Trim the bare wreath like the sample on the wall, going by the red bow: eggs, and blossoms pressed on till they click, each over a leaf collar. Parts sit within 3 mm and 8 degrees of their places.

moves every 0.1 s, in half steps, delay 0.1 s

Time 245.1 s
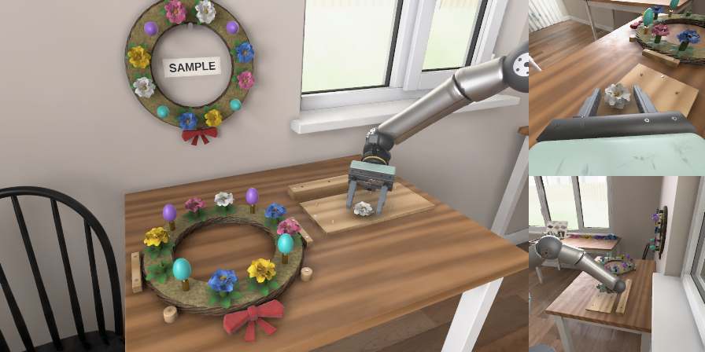C527 R560610413463547419409500541060e629526408

hold
R500498500500500500479
hold
hold
hold
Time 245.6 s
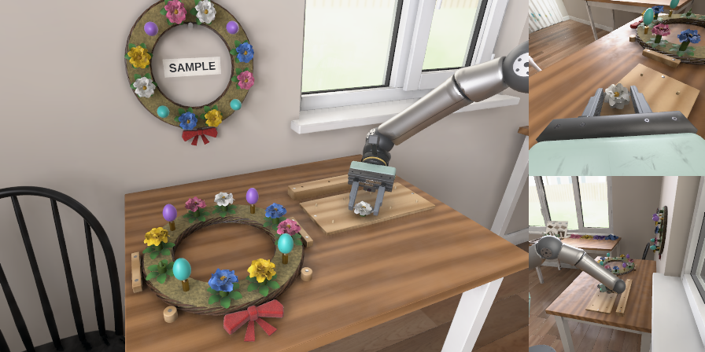C527 R560610413463547420409500542047e629526408

hold
hold
hold
hold
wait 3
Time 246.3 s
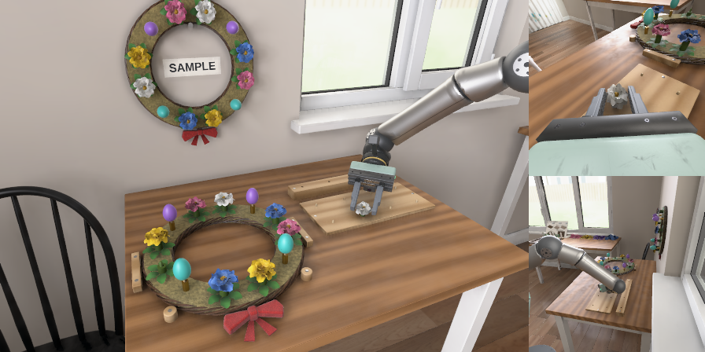C527 R560610413464547419409500541040e629526408

hold
R500482500500500500497
R499464498500500500496
R488450493500502500509
R469444486500504500500
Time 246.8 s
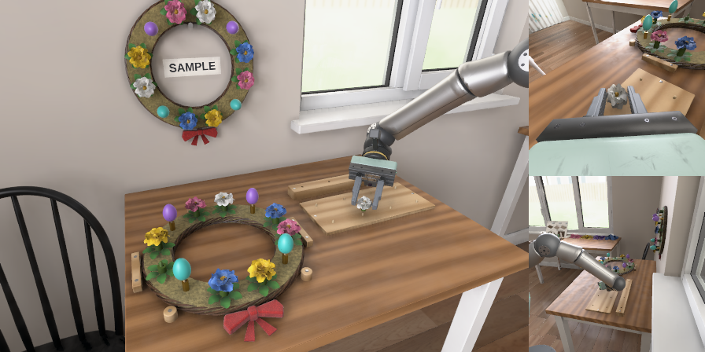C527 R559605412463547420409500542038e630523407

R456454479500506500500
R473478486
R494496496500502500500
hold
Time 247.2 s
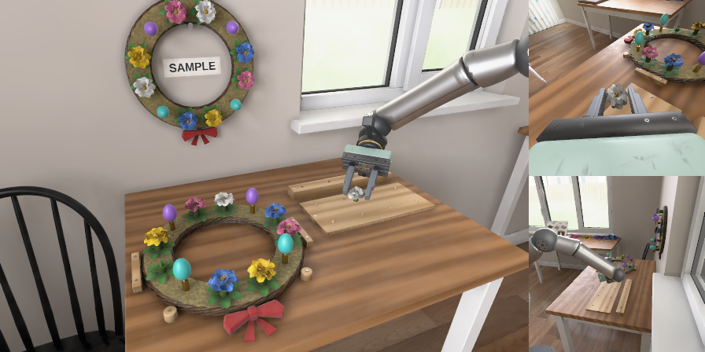C527 R553597409461547421410501544039e629519403

hold
R480498490
R455496477
R428494462500502500500
